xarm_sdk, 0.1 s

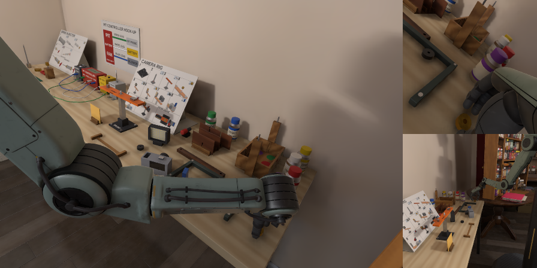R 691 55 830, 0 0 -100, 67 74 0, 38, tips 20 27 148, 30 85 150, 8 84 150, -13 48 80. Base. Camera 405 -323 1354, 18 85 -50, 98 -15 11
arm.set_servo_cartesian([690.9, 55.1, 830.1, -179.9, 0.0, 138.1])
arm.set_gripper_position(283)
arm.move_thumb(19.9, 27.0, 148.4)
arm.move_index(30.5, 84.5, 149.9)
arm.move_middle(8.0, 84.4, 149.9)
arm.move_ring(-13.4, 48.4, 80.1)
base.move(0.0, 0.0, 0.0)

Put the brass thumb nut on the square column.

arm.set_servo_cartesian([691.0, 55.1, 820.0, -180.0, 0.1, 137.9])
arm.set_gripper_position(232)
arm.move_thumb(18.9, 30.0, 148.4)
arm.move_index(30.5, 79.5, 149.9)
arm.move_middle(8.0, 79.4, 149.9)
arm.move_ring(-13.4, 48.0, 79.8)
base.move(0.3, 0.0, 0.0)
